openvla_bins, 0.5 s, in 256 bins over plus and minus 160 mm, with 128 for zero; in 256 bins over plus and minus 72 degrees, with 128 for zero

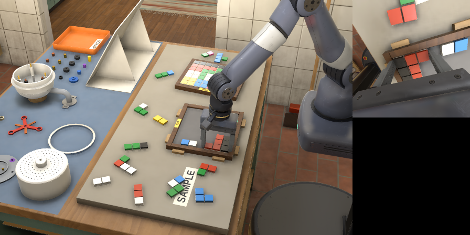R 132 88 1501, -1 80 60, -96 -17 20, 78. Base. Camera 1035, 0 -80 -61

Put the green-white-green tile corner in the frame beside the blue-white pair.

128 124 125 128 128 128 215 128 128 128
